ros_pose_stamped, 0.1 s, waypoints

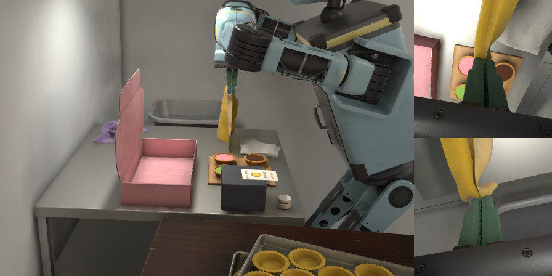R 390 -170 209, 1 0 -100, 100 -1 1, 1. L 391 22 213, 0 0 -100, -100 2 0, 2. Base. Camera 460 1450 580, 0 -94 -35, -100 -1 3
right_pose: {position: {x: 0.3901, y: -0.1699, z: 0.2094}, orientation: {x: 0.712, y: 0.702, z: 0.005, w: 0.004}}
right_gripper: {position: 0.0014}
left_pose: {position: {x: 0.3915, y: 0.0221, z: 0.2126}, orientation: {x: -0.700, y: 0.714, z: 0.000, w: 0.002}}
left_gripper: {position: 0.0018}
base: {forward: 0.0000, left: 0.0000, turn_left: 0.000}

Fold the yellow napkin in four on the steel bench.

right_pose: {position: {x: 0.4120, y: -0.1709, z: 0.1833}, orientation: {x: 0.716, y: 0.698, z: 0.001, w: 0.002}}
right_gripper: {position: 0.0000}
left_pose: {position: {x: 0.4143, y: 0.0222, z: 0.1885}, orientation: {x: -0.697, y: 0.717, z: -0.001, w: 0.000}}
left_gripper: {position: 0.0000}
base: {forward: -0.0004, left: -0.0002, turn_left: 0.000}
